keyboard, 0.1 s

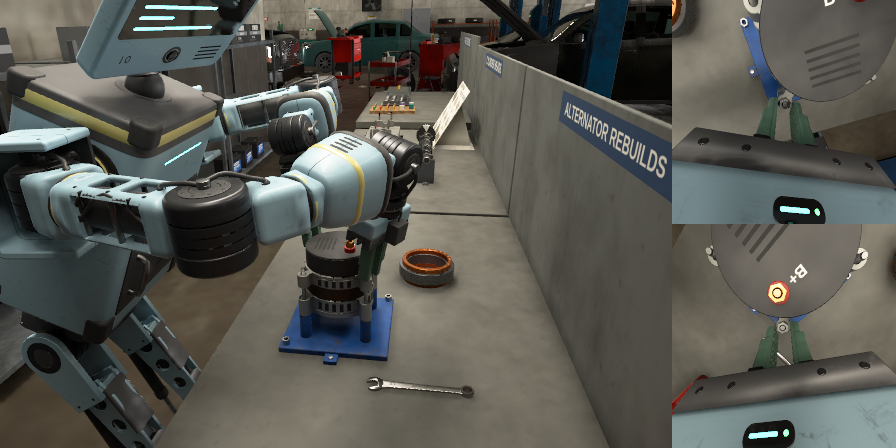R 50 396 750, -15 98 13, 64 0 77, 19. L -55 397 890, 16 98 -13, -63 0 -78, 19. Base. Camera 1397, -1 38 92, 100 2 0

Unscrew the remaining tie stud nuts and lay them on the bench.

R> f1 e10 L> d1 w1 e10
